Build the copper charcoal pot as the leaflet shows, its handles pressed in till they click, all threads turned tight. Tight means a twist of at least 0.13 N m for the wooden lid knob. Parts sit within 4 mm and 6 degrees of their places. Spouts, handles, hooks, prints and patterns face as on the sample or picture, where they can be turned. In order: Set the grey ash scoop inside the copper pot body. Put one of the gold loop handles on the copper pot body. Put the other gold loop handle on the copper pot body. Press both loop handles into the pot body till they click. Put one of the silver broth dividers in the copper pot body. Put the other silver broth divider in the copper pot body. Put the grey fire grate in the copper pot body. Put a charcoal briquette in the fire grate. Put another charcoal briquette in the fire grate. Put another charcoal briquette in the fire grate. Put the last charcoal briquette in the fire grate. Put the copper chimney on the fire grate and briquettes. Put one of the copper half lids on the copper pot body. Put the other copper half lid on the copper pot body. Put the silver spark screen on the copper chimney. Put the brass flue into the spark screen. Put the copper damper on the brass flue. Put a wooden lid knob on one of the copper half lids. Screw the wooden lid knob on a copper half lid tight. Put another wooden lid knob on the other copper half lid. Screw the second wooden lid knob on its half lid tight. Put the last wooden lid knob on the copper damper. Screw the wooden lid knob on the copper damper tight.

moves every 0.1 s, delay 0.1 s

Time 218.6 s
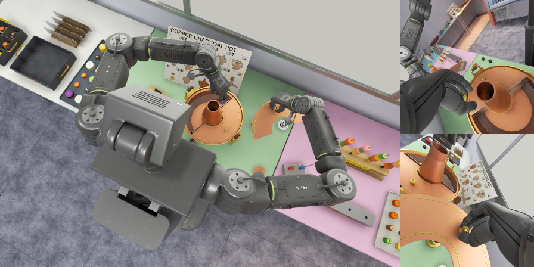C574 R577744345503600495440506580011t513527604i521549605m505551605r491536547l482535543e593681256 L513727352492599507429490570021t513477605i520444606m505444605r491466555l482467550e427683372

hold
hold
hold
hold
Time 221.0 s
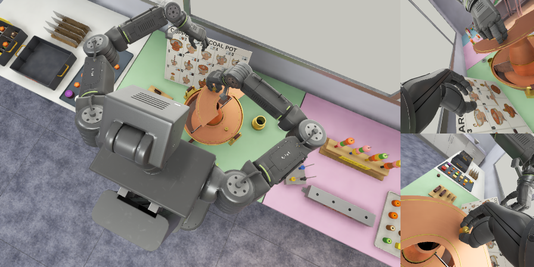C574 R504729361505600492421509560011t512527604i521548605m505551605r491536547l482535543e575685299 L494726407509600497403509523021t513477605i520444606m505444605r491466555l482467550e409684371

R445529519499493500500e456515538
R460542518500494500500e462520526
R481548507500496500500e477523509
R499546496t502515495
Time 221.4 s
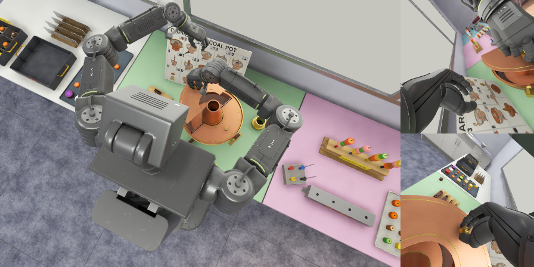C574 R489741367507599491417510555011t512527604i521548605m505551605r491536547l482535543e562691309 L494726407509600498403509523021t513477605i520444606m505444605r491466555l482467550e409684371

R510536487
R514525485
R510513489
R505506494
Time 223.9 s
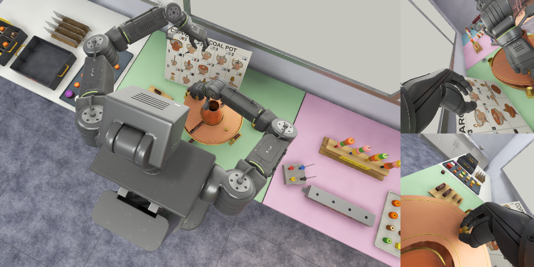C574 R492760364502600499417502556011t512527604i521548605m505551605r491536547l482535543e564701302 L494726407509600498403509523021t513477605i520444606m505444605r491466555l482467550e409684371

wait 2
R500499499500501500500
R500501499
R500504499
R501507498
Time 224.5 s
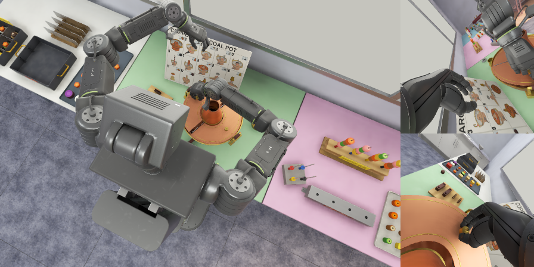C574 R492760364502600499418502557011t512527604i521548605m505551605r491536547l482535543e564701301 L494726407509600498403509523021t513477605i520444606m505444605r491466555l482467550e409684371

R502508497
R503508496499500499500
R503507495498500498500
R503507495497500497500
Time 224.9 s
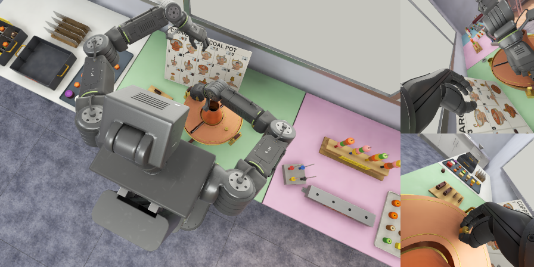C574 R492763363502600498418502557011t512527604i521548605m505551605r491536547l482535543e563703301 L494726407509600498403509523021t513477605i520444606m505444605r491466555l482467550e409684371

R501507497496500496500
R500507498496500496500
R499504499497500497500
hold
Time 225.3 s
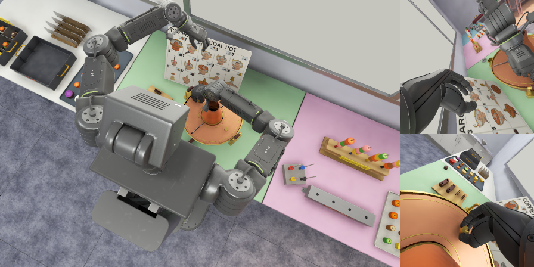C574 R493766362506600494418508557011t512527604i521548605m505551605r491536547l482535543e562703302 L494726407509600498403509523021t513477605i520444606m505444605r491466555l482467550e409684371

hold
hold
R501499498t502511496i498495498m500494497
R501499498500501500500t501504499i499498499m500498499
Rt500499500i500501500m500501500
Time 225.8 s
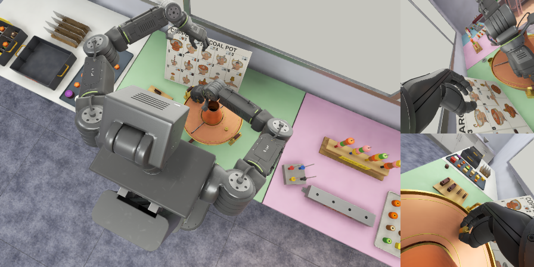C574 R493766362507600493418510556011t512527604i520549605m505551605r491536547l482535543e561703302 L494726407509600498403509523021t513477605i520444606m505444605r491466555l482467550e409684371

R500496499500500500500t500499500m500502500
R500488499t500498500i500502500m500502500
R500479499t500498500i500502500m500502500
R501468499t500497500i500503500m500503500
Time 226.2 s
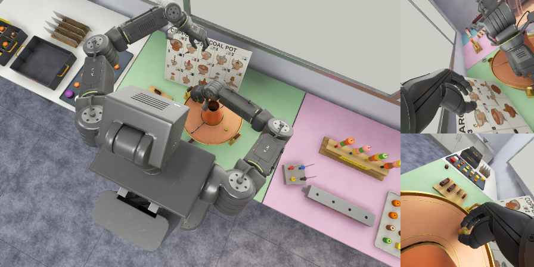C574 R493764363507600493418510557016t512524604i520551605m505554605r491536547l482535543e562702303 L494726407509600498403509523021t513477605i520444606m505444605r491466555l482467550e409684371

R505463499500502500500t500498500i500505500m500502500r500500501l500499502e511481504
R522468503500508500500r500499503l501498503
R542478508501516501500r501497504l500498504
R559491512501521501500r500499505l500499502
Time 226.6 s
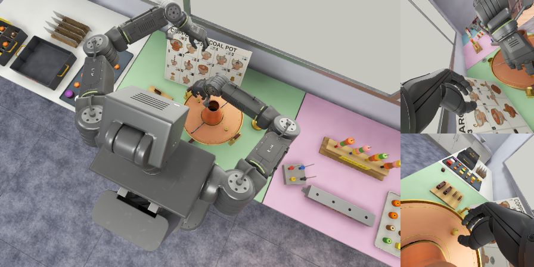C574 R499753364506600493422509562021t512522604i520556605m505556605r491534550l482533546e567696302 L494726407509600498403509523021t513477605i520444606m505444605r491466555l482467550e410684371

R568501512501524501500l500500501
R572507511501526501500r500500503l501500501
R573509509502526501500r500500502
R574508507502526500500r500500502l500500501
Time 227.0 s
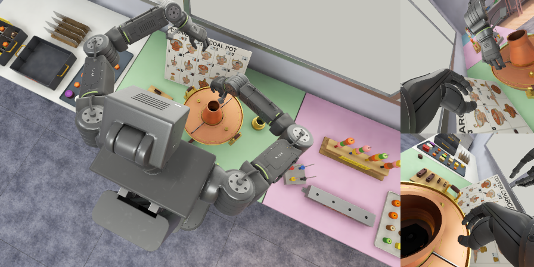C574 R521754368502600493443507582021t512522604i520556605m505556605r492534554l482533547e576696292 L495726407509600498403509523021t513477605i520444606m505444605r491466555l482467550e409684371

R574507503502526500500l500500501e518495473
R574504499502526500500l500500501
R574503494502526500500l500500501
R573504489502526500500l500500501
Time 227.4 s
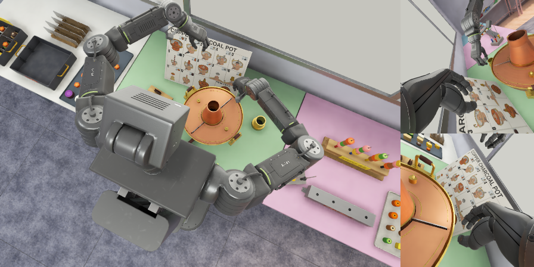C574 R545756369500600494469505595021t512522604i520556605m505556605r491534555l482533549e582694282 L495726407509600498403509523021t513477605i520444606m505444605r491466555l482467550e409684371

R572507485501526500500l501500501
R569513481501526499500l501500501
R566520478501526499500
R563527475502526499500e505504476
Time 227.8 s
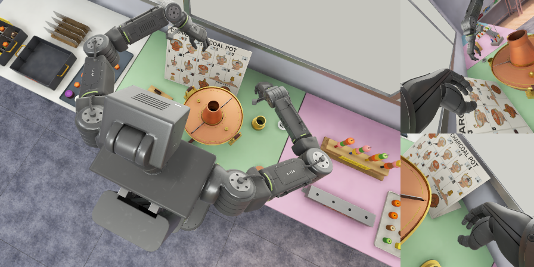C574 R566759365498600496495504600021t512522604i520556605m505556605r491534555l482533549e585693275 L495726407509600498403509523021t513477605i520444606m505444605r491466555l482467550e409684371

R559532473502526499500
R556537471502526499500
R553541470501526499500
R550544469501526499500
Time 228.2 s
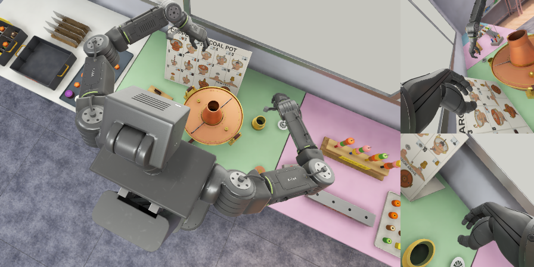C574 R588772355498600498528502596021t512522604i520556605m505556605r491534555l482533550e586697265 L495726407509600498403509523021t513477605i520444606m505444605r491466555l482467550e410684371

R548545470501525498500
R541544473501524498500
R534541478501520498500
R522535485501514499500
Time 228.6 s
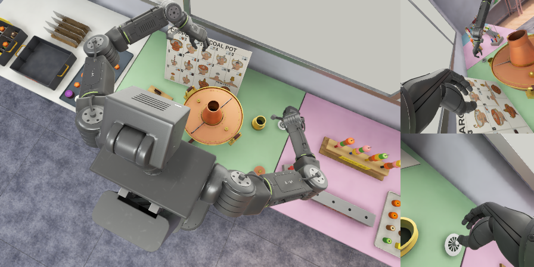C574 R603786347499600500553501585021t512522604i520556605m505556605r491534555l482533550e583703263 L495726407509600498403509523021t513477605i520444606m505444605r491466555l482467550e410684371

R511529492
R503518496500503499500
hold
R499502499
